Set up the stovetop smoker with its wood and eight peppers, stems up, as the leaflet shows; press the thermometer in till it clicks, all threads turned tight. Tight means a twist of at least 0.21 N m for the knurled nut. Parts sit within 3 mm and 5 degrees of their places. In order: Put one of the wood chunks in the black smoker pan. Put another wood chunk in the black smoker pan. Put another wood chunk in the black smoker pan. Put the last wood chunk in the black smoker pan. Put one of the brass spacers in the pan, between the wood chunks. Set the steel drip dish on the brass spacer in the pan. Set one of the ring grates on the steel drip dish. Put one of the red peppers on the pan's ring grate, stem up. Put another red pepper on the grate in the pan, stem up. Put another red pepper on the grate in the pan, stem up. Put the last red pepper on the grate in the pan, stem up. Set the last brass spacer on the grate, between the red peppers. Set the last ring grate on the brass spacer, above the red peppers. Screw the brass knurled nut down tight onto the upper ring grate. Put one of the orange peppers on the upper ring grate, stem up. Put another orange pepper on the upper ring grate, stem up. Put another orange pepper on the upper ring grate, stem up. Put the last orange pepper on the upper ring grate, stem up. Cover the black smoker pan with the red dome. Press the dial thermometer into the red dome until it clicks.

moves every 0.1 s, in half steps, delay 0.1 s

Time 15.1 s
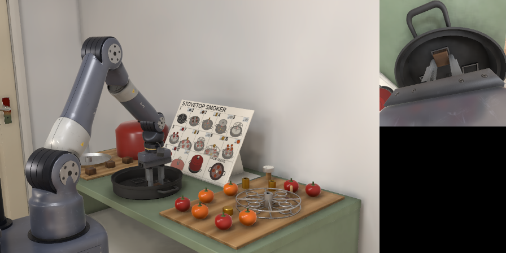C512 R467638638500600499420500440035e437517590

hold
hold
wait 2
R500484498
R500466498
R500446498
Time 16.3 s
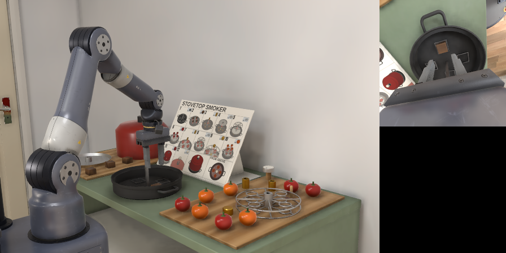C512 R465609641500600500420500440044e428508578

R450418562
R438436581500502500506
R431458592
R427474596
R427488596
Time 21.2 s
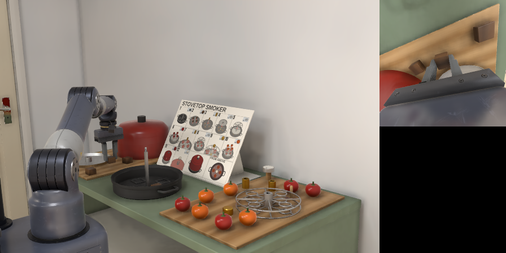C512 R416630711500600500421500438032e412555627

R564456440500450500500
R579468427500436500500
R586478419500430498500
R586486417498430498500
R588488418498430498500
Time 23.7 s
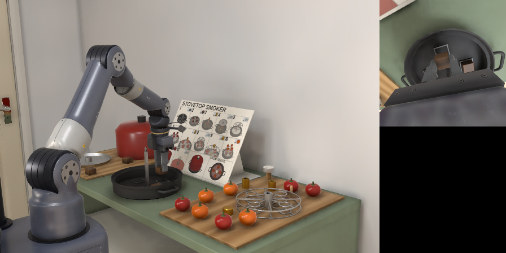C512 R471630660500600500560500420032e438524599

R502538500
R500530498
R500522498
R500514498
R500506498
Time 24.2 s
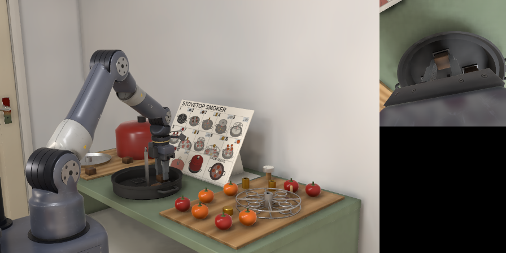C512 R471638660500600500560500420032e440528602

R500502498500500500512
hold
hold
hold
hold
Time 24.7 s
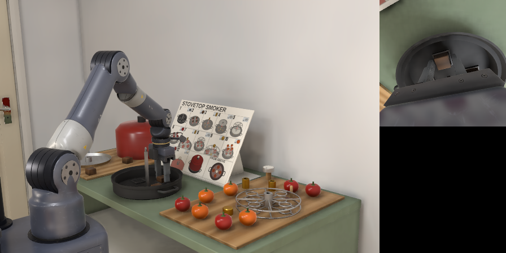C512 R471639660500600500560500420044e440528602

hold
R498484496
R498468498
R498448502
R497436512502500498500
R491432537505498494500
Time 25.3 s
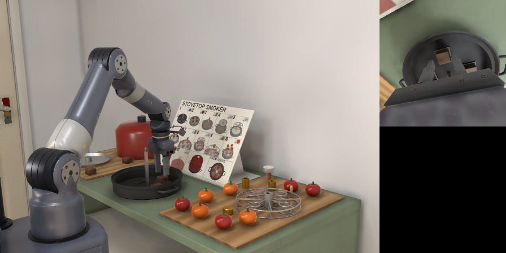C512 R471627663501600501560500420044e437524599

R486440567507496491500
R479460595509494487500
R474480610511492485506
R468492614514492483500
R458496613516492483500
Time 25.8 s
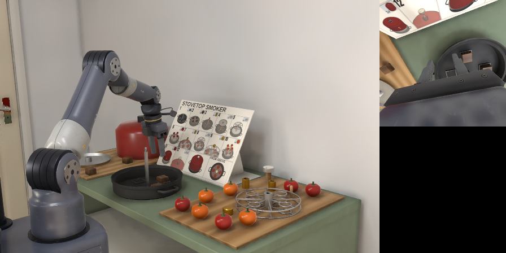C512 R464620690514598511565499424050e431530608

R444498605518492484500
R433498600518492484504
R422498589516492483500
R412498580515492485500
R407502572515492485500
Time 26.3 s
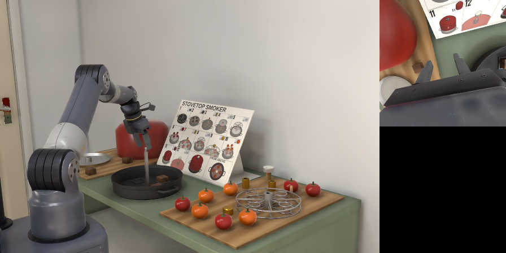C512 R446620714525594525570499429054e419541619

R414508562515494487500
R427522550513494491500
R449534535509496493500
R474534518506498497500
R489528505
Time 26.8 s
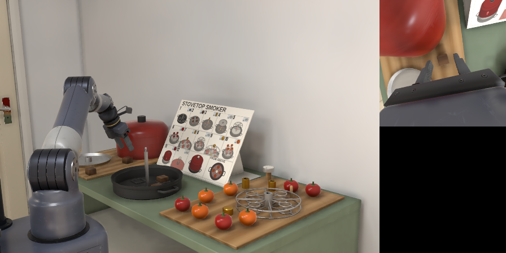C512 R429627726532588534573500432054e409550625

R500514498
hold
hold
R500498496
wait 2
R504514498
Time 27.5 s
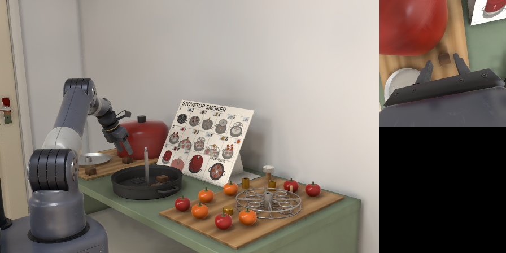C512 R429629726532588535574500432054e409550626

R508530499
R506536499
R502528498
R500514498
hold
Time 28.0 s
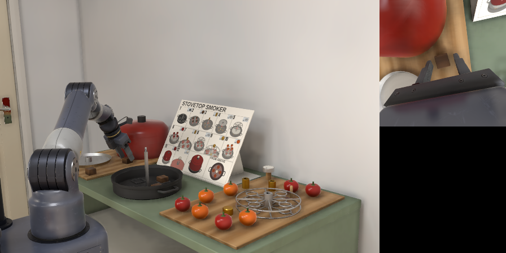C512 R431637727532588535573500432054e410554627

hold
R500498498500500500472
hold
hold
hold
hold
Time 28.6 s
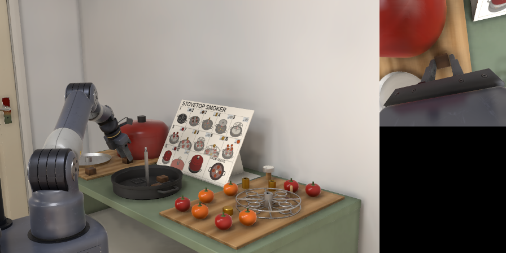C512 R431637727532588535573500432033e410554627

hold
R498498498500500500493
R498498498500500500504
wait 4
R500482496
R503466494
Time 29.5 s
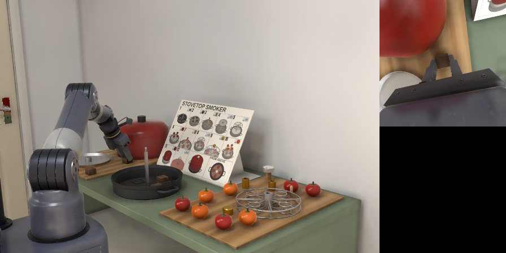C512 R430634727532588535574500432032e410554627

R505452484500510500500
R509450467500524500500
R516456437500548500500
R524464410500570500500
R530474394500582500500
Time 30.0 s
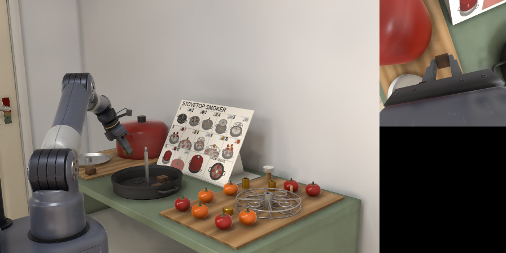C512 R434625714541588523547501412032e409543622

R532482386498590500500
R532486386498590500500
R533486384498590500500
R532486386500588502500
R530490386500588502500
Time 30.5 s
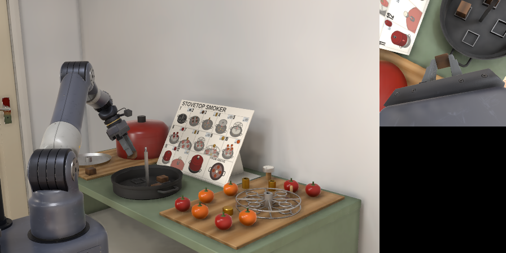C512 R442620684544588485467501406032e412534615

R530496396498582502500
R526504408498572502500
R518520433498552500500
R512530459498532500500
R506534480500516500500
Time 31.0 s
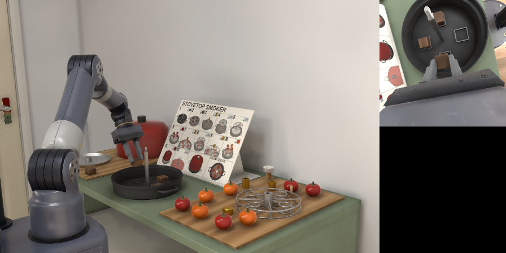C512 R448625664529588462421500439032e419531612

R503530492
R500518496
hold
hold
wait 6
R500516498
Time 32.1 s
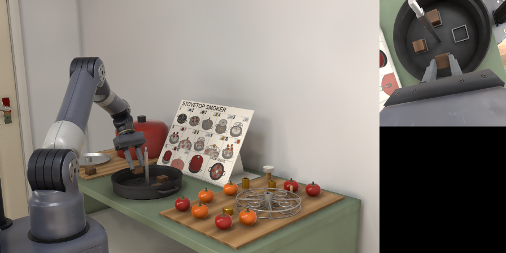C512 R448628663528588463420500440032e420533613

R500534498
R500538496
R500530496
R500522498
R500516498
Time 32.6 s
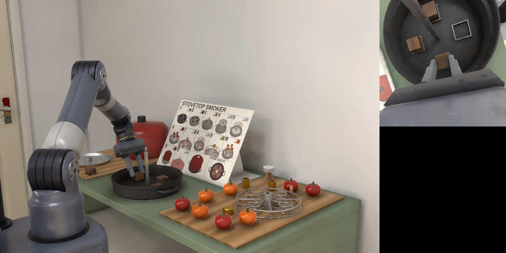C512 R449636663528588462420500440032e420537616

R500508498
R500502498500500500512
hold
hold
hold
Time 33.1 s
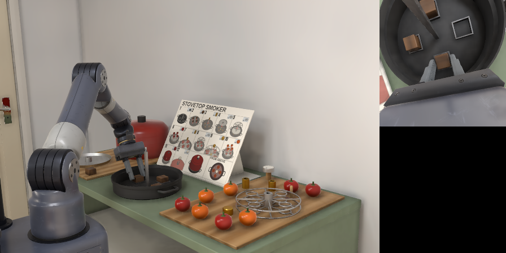C512 R449638663528588462420500440044e420537617

hold
hold
R500484498
R500468498
R494450499500496502500
R486440505502488502500
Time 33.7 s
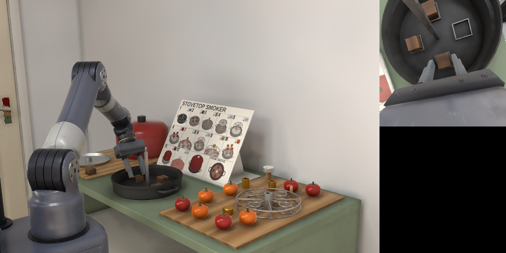C512 R448632663528588463421500439044e420534615

R464438517504468502500
R441446527506446505505
R422460537505430509500
R414474540505420511500
R412486542505418511500
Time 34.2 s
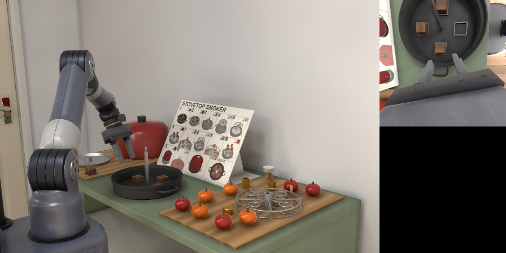C512 R432620672537592484461499408049e409525607

R410492544505416512505
R414498544501418512500
R414500544499418512500
R414508542497420512500
R422516537497426512500
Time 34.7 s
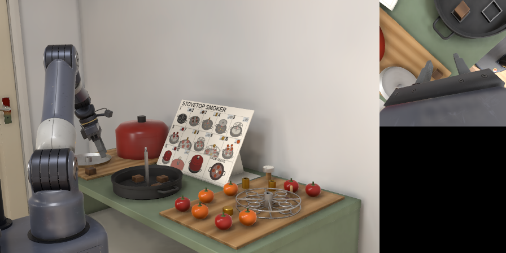C512 R410619683529595509531499405054e401523604

R441528529497442510500
R458538520497460506500
R481538510498480502500
R494530501
R500518498
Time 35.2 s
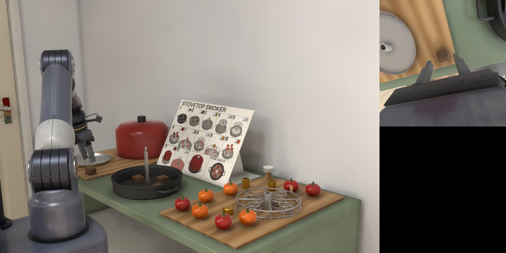C512 R398628689519597515565499424054e398527609

hold
hold
hold
hold
R502516500
R504532502
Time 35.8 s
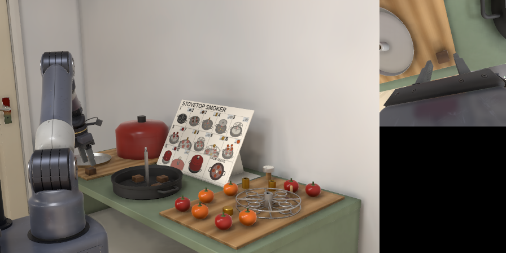C512 R398631689519597515565500424054e398528610

R504536500
R502526498
R500514498
hold
R500498498
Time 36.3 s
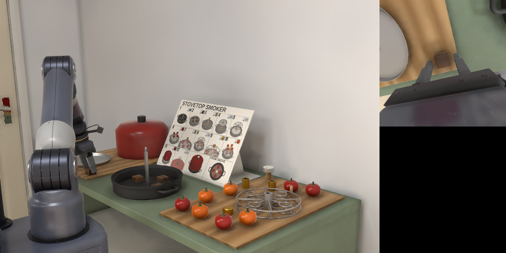C512 R399637689519597515565499424054e398531612

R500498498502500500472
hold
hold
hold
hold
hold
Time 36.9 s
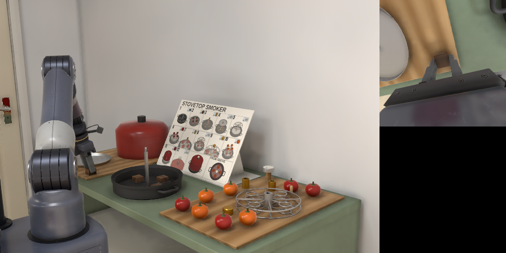C512 R399637689519597516565500424032e398531612

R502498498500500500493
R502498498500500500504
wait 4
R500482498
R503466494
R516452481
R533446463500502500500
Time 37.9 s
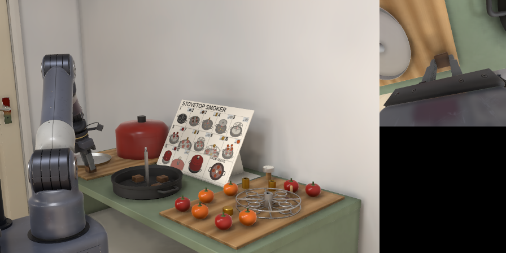C512 R400631688519597516565500424033e399527609

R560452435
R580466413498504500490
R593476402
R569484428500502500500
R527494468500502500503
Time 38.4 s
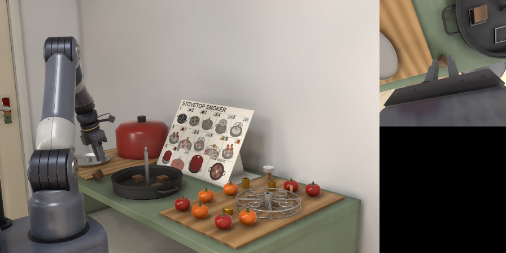C512 R419622668519597516563501422023e408513592

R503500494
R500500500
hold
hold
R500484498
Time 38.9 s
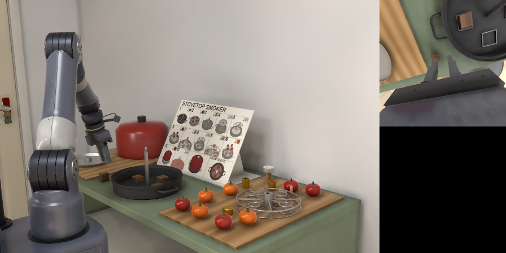C512 R419622668519597515562500422026e408513592

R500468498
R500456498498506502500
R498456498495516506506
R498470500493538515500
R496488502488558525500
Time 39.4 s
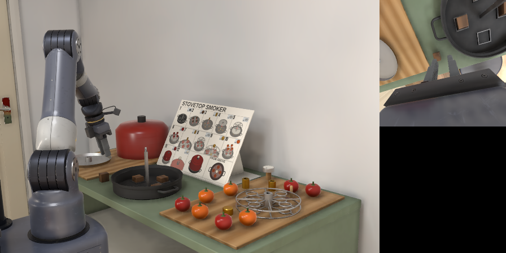C512 R419614668517598511555500416032e409512590

R496506504487568533500
R495516506491576535505
R496520504497576536500
R494522503503576536500
R494522503509578537500
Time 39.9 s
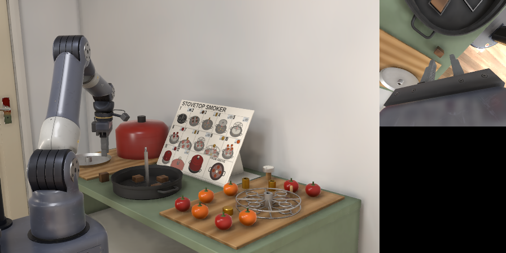C512 R417617669489599501490500400037e415516596

R493522505513578537505
R493522505517574534500
R493524505521572530500
R496532504520560522500
R498538502517546514500
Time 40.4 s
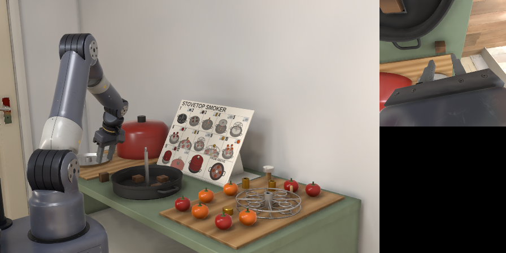C512 R415624671470590531428500431042e419514592

R500538498509526507500
R500532496
R500518498
hold
hold
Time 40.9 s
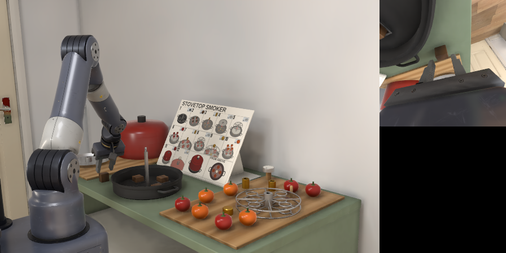C512 R415632672472587541417500444042e420516595

hold
hold
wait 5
R502508496502502500500
R502518496502504500500
R502526498
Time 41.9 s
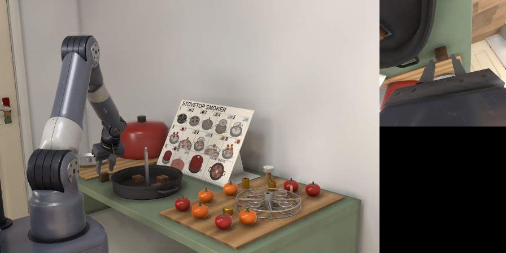C512 R416634671473586542417500445042e420517596

R500528498500502500500
R500524498
R500516498
R500508498
hold
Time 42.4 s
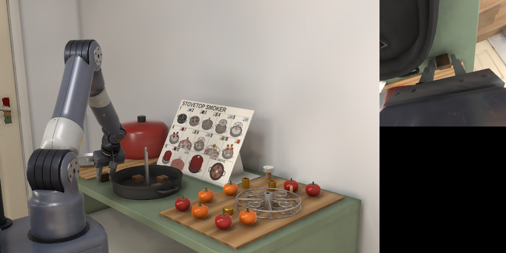C512 R416639672473587542416500446042e421519599

hold
R500498496500500500484
hold
hold
hold
hold
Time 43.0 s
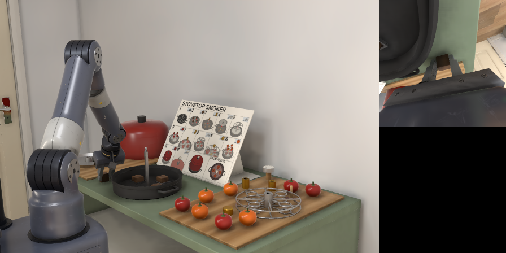C512 R416639671473587542416500446032e421519599

R500498498500500500493
R500498498500500500504
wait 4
R502484498
R502466498
R500452498498498500500
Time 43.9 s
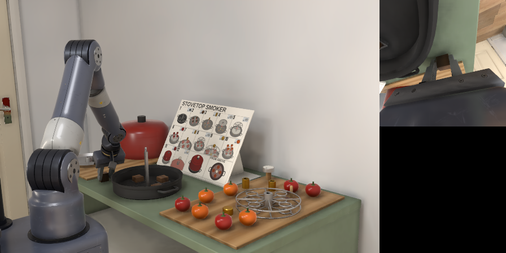C512 R416637672473587542416500446032e420518597

R498450498494496495500
R496454498481488486500
R496462498468482477500
R500476500457476464500
R500488500448468451500
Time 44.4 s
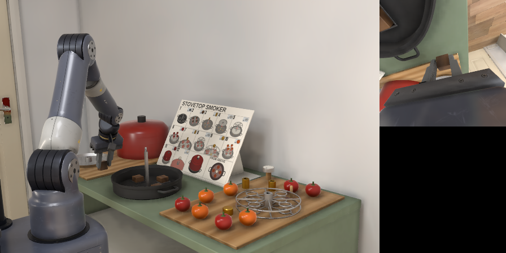C512 R415626671481595524422500437032e415516595

R500496500443466443500
R500500500447466437500
R498502500450464433500
R496504500454464430500
R496508500460464428500
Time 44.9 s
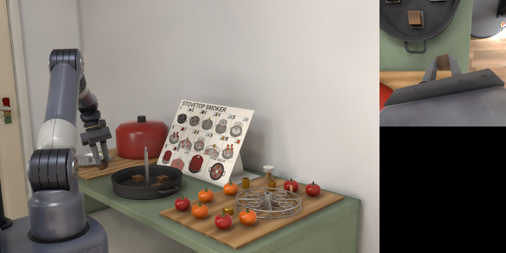C512 R415625672542588476450501413032e399532613

R496514500465464426500
R496524498474470437500
R496538498482478454500
R500542498490486473500
R500540498
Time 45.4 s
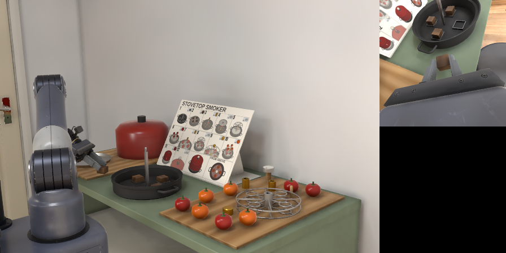C512 R414631673582552476472500404032e385551622

R500528498
R500512498
hold
hold
hold
R500500498
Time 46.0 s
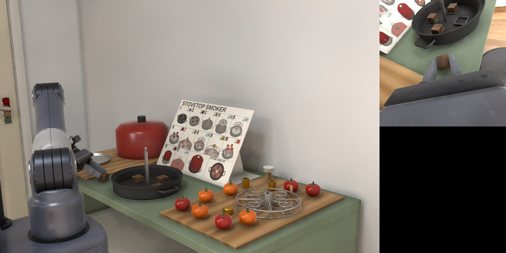C512 R414636673583550477473500404032e384553623

R500504498
R500506498
R500506498
R500506498
R502506498
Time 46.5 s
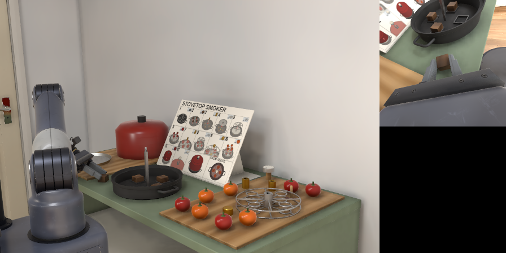C512 R414638673583550477473500404032e384554624

R500498498
hold
hold
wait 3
R502498498500500500510
hold
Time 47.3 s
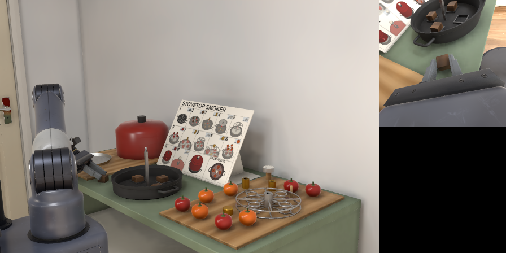C512 R414637673583550477473500404033e384554624

hold
hold
hold
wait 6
R500484498
R500468498500502500500
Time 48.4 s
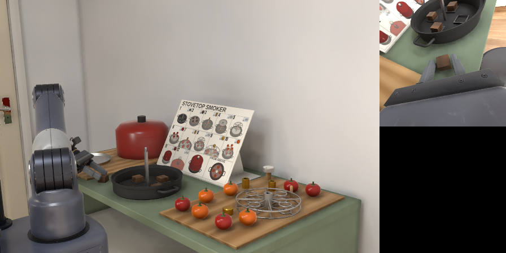C512 R414635673583550477473500404042e384553623

R500454496502508504500
R500450496503516510504
R502458498510536523500
R502472498517556534500
R504484498524568540500
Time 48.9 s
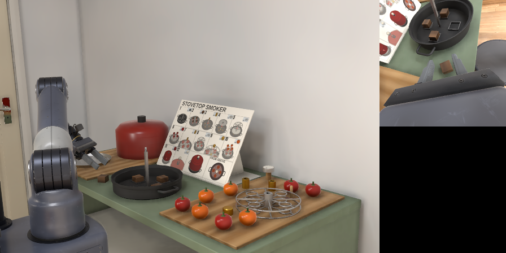C512 R414626673561567459444501417046e391548623

R502492498533572539505
R502498498537574533500
R500500500539572530500
R500498500544572524500
R500498498549572518503
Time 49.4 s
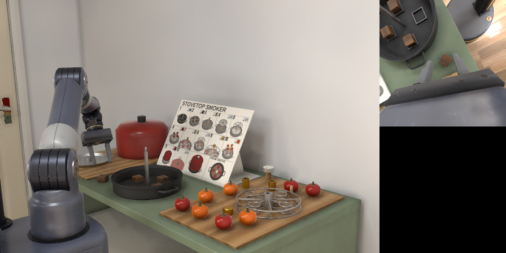C512 R414625673515591462406501465051e407537618

R500500498549572510500
R500502498546568504500
R500514500540558500500
R500526498530542497500
R500532500516522497500
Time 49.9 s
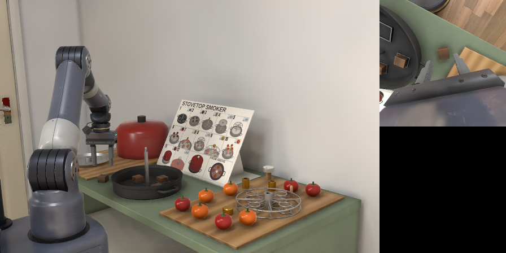C512 R414629673500600497402500522054e411523605

R500528500506508499500
R502516498502502500500
hold
hold
hold
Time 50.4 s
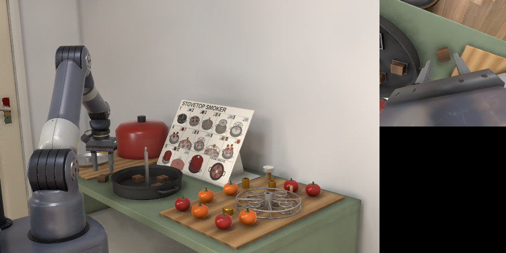C512 R415633673500600500403500526054e411523605

hold
R496516496
R494534495500502500500
R496536496
R500526498
R500516496
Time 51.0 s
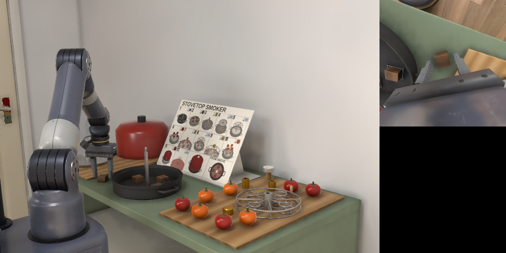C512 R414641672500600500404500527054e411526608

hold
hold
R500498498500500500472
hold
hold
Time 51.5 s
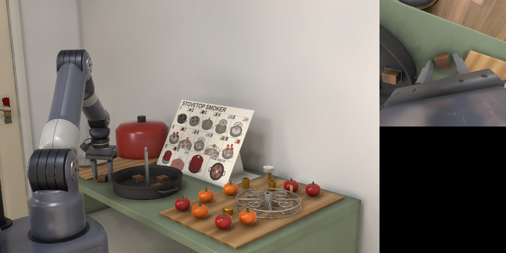C512 R414641672500600500404500527043e411527609

hold
hold
hold
hold
R500498498500500500493
R500498498500500500504
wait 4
R502482498
R502462498
